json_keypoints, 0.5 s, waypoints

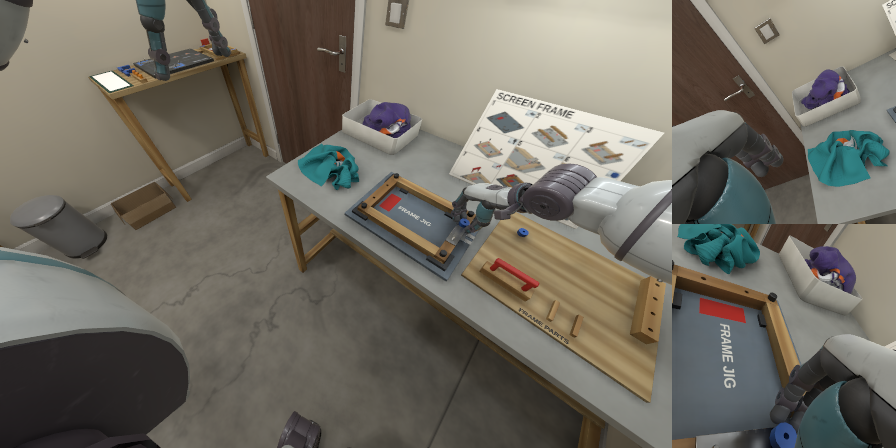R 754 -103 65, 1 -2 -100, 75 66 0, 25, tips 22 35 153, 33 80 154, 9 81 154. L 541 516 446, 0 0 -100, -100 0 0, 119, tips 21 13 152, 30 -130 154, 6 -130 154. Base. Camera 198 34 600, 55 29 -78, 46 -89 0
{"right": {"points": [752.8, -100.5, 184.5, 737.2, -117.2, 64.6, 770.9, -87.8, 64.5], "thumb": [21.6, 35.4, 152.9], "index": [33.5, 79.8, 154.3], "middle": [9.0, 81.3, 153.9]}, "left": {"points": [540.7, 516.1, 565.8, 471.3, 516.1, 445.7, 610.3, 516.2, 445.9], "thumb": [21.4, 13.5, 151.9], "index": [29.9, -129.6, 153.6], "middle": [5.7, -130.1, 154.5]}, "base": [0.0, 0.0, 0.000]}

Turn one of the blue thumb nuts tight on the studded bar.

{"right": {"points": [753.1, -103.1, 185.8, 746.4, -125.3, 65.8, 761.7, -81.7, 65.8], "thumb": [21.8, 35.6, 152.9], "index": [33.7, 81.5, 154.3], "middle": [8.9, 81.4, 153.9]}, "left": {"points": [540.6, 517.2, 565.5, 471.3, 517.1, 445.4, 610.3, 517.2, 445.6]}, "base": [0.2, 0.1, 0.000]}
